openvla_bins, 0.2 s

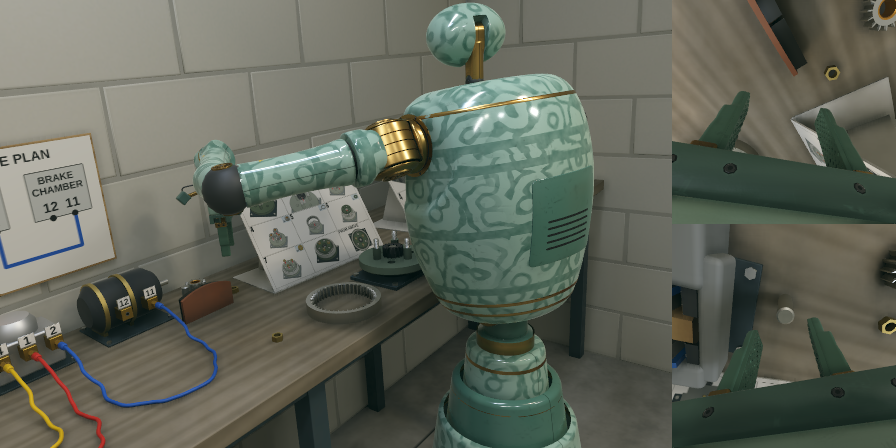R 518 -116 1883, 9 96 28, -25 29 -92, 46. L -259 52 1342, 9 95 29, -7 -29 96, 66. Base. Camera 557, -9 -96 -28

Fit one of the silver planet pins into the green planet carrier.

128 128 128 128 128 128 107 123 129 127 128 131 129 153 128 128 128
